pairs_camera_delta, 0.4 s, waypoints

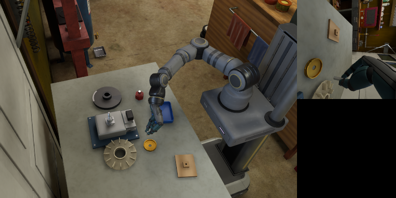R -1 135 1086, -57 77 28, 52 61 -60, 0, tips 13 33 104, 13 47 105, 6 37 54. Base. Camera 1011, 4 -65 -76

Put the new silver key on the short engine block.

position x=-103 y=-75 z=+26 rotation rx=-0.5 ry=+8.4 rz=+9.6 thumb thumb_x=+1 thumb_y=+7 thumb_z=-3 index index_x=+1 index_y=-8 index_z=-3 middle middle_x=+0 middle_y=+0 middle_z=+0 | base forward=+0 left=+0 turn_left=+0.0
